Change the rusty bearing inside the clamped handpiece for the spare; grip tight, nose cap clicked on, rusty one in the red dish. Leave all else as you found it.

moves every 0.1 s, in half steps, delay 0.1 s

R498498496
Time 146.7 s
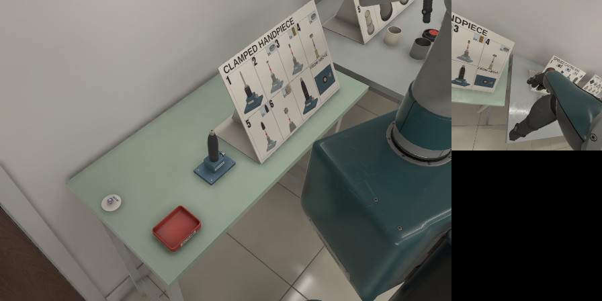C551 R611630469500600500460500592096t515488623i521606624m504606625r487607622l472604602e664618387

hold
Ri501500500r500489501l500498501
Ri502500500m501500500r500458494l502476507
R497498499m502500500r502437467l506446496
Rm502500500r503451448l507440468
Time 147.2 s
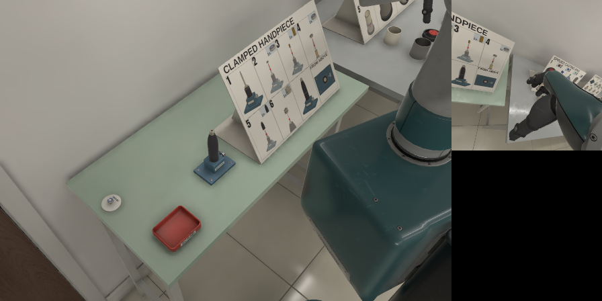C551 R611630469500600500460500592096t515488623i523605624m505606625r487575619l473587608e665618386

Ri501500500r502479458l505464455
Rl501490466
Rl500501485
Rr500500498
Rr500500498l500501497 B497504500
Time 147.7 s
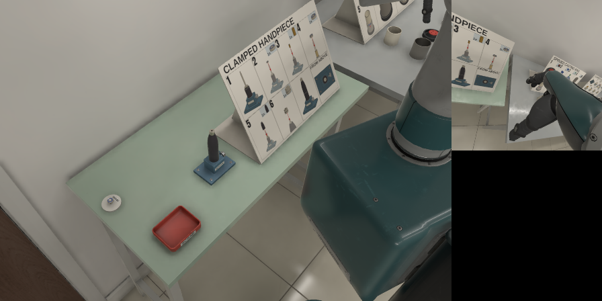C551 R611630469500600500460500592096t515488623i524605624m506606625r490539570l478538562e664618387

Rr500500498 B491513500
Rr500500498 B481525500
B473537500
Rr500501499l501500500 B466546500
Rr500501499 B463551500
